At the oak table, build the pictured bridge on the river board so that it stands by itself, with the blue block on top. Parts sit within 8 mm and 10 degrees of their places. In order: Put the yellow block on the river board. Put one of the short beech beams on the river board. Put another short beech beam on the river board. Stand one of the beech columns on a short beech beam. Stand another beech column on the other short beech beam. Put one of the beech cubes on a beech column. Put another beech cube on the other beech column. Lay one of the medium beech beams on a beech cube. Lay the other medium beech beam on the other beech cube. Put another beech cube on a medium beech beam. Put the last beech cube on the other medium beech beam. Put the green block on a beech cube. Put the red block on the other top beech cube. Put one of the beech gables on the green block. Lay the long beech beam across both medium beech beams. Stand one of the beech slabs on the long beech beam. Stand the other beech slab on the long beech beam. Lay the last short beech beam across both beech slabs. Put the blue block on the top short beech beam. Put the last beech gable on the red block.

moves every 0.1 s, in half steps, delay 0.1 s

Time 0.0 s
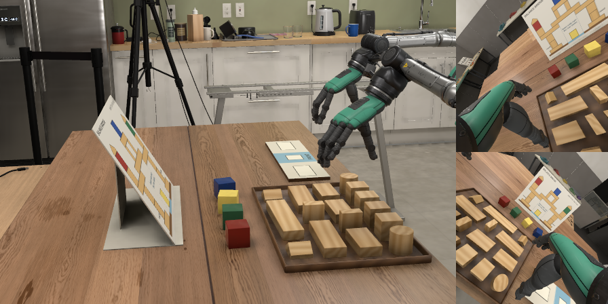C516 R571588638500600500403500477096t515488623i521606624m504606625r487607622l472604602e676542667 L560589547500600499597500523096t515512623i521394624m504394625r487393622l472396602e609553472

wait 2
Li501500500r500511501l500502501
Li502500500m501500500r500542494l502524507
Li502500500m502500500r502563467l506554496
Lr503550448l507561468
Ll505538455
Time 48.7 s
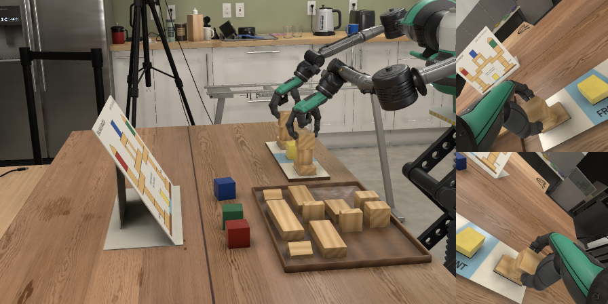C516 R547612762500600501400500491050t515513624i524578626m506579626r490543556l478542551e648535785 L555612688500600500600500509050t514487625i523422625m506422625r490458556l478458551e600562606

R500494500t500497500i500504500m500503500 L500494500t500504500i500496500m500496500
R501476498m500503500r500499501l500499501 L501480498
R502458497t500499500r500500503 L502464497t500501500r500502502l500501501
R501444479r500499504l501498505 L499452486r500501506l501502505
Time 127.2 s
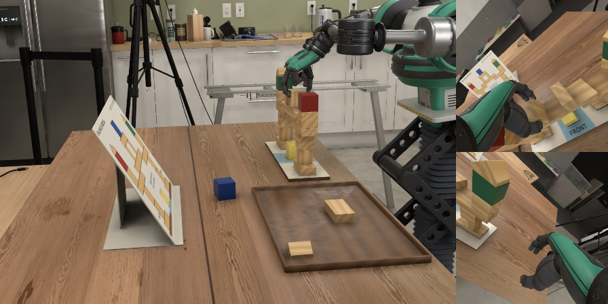C516 R562594816501600500400501490056t515511625i524582626m506582626r490540566l478539560e665519816 L552585715499600500600501510046t515484625i524424626m506423626r490457556l478458551e580533632

L497512498t500496500i500502500m500502500
L498506499t500501500i500499500m500499500
L500502500t500501500i500499500m500499500
Lt500501500i500498500m500498500
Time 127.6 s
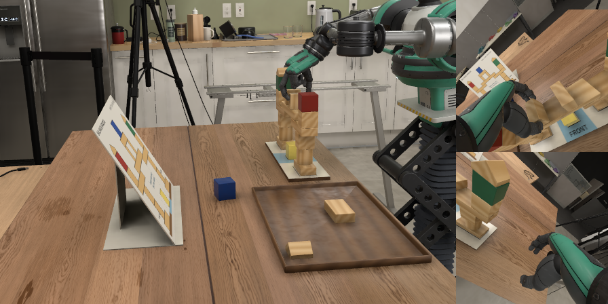C516 R562594816501600500400501490056t515511625i524582626m506582626r490540566l478539560e665519816 L552586715499600499599501510049t515486625i524422626m506422626r490457556l478458551e580534632

L502498501t500502500i500497500m500497500
L500494500t500504500i500496500m500496500r500501501l500501501
L501476498t500503500r500501502e501482498
L500456496t500501500r500502506l501502505
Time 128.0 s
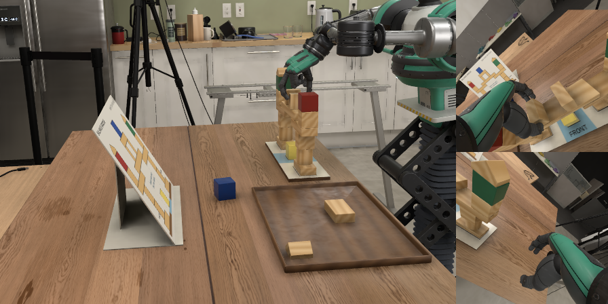C516 R562594817501600500400501490056t515511625i524582626m506582626r490540566l478539560e665519816 L552584715500600500599500510056t515489625i524418626m506418626r490458557l478459552e580533632

L501434479r500501504l501501503
L501424456r500503504l501502504
L500430430r500501505l500501504
L500446411e524476414
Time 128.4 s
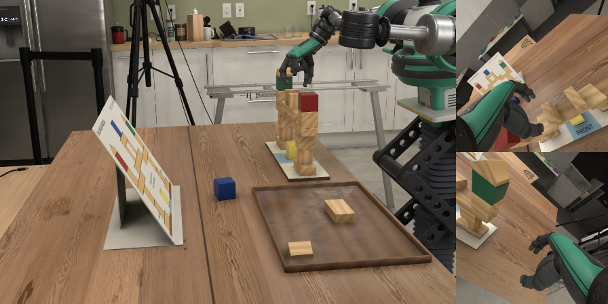C516 R562594817501600500400501490056t515511625i524582626m506582626r490540566l478539560e665519816 L552569704499600500599501510056t515489625i524418626m506418626r490461564l478461558e582527623

L501462398r500499503l500499503
L502476392
L504492393r500500501l501500501
L506510394e558512404
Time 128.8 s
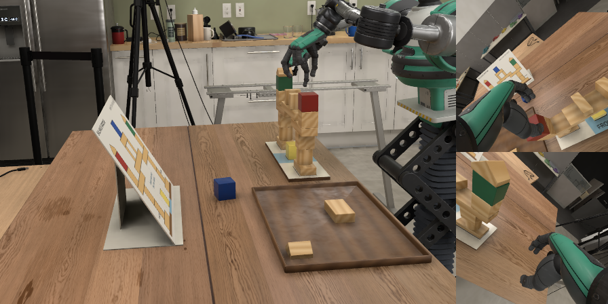C516 R562594816501600500400501490056t515511625i524582626m506582626r490540566l478539560e665519816 L552565684499600500599501510056t515489625i524418626m506418626r490460566l478461560e590526602

L507528395
L508540397
L509552403
L508560409
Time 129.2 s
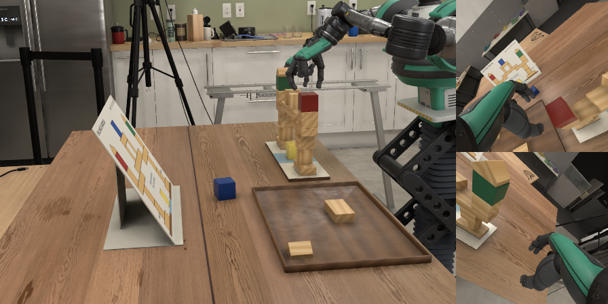C516 R562594816501600500400501490056t515511625i524582626m506582626r490540566l478539560e665519816 L554574659500600500599500510056t515489625i524418626m506418626r490460566l479461560e605532583

L510564413498498499500
L513566412e588520448
L515566413e590514456
L517566414
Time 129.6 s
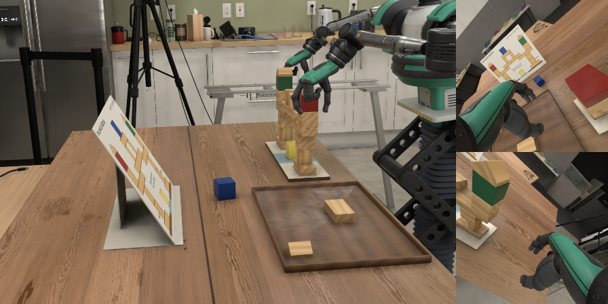C516 R562594816501600500400501490056t515511625i524582626m506582626r490540566l478539560e665519816 L556587643500600499599500511056t515489625i524418626m506418626r490460566l479461560e624537571

L518566415
L518566415
L518566415
L519566414
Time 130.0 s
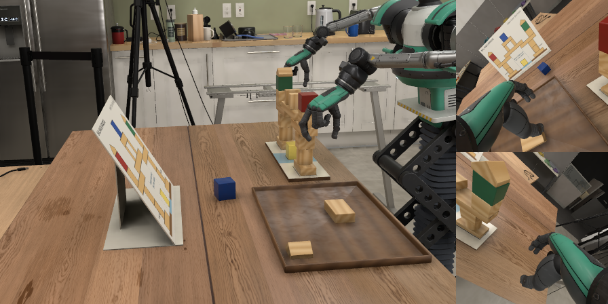C516 R562594816501600500400501490056t515511625i524582626m506582626r490540566l478539560e665519816 L560603622500600499599500511056t515489625i524418626m506418626r490460566l479461560e643539566

L521566415
L520566416500498500500
L521570419
L519570425
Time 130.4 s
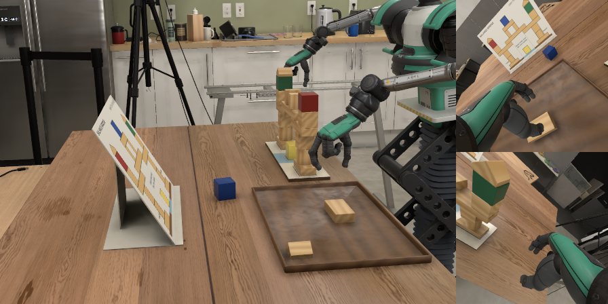C516 R562594816501600500400501490056t515511625i524582626m506582626r490540566l478539560e665519816 L563616606501600499599500512056t515489625i524418626m506418626r490460566l479461560e655538565

L517564445
L511552467
L505534484
L500518496
